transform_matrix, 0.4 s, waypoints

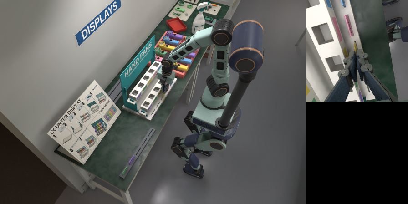R 340 44 90, 5 0 -100, -100 2 -5, 2. Base. Camera -27 914 1266, 27 -52 -81, -89 -46 0
matrix: -0.025 -0.998 0.052 0.340 -1.000 0.025 0.002 0.044 -0.003 -0.052 -0.999 0.090; gripper: 0.002
base: 0.000 0.000 0.000

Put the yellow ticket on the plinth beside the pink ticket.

matrix: -0.026 -0.998 0.052 0.340 -1.000 0.026 -0.004 0.041 0.002 -0.052 -0.999 0.088; gripper: 0.000
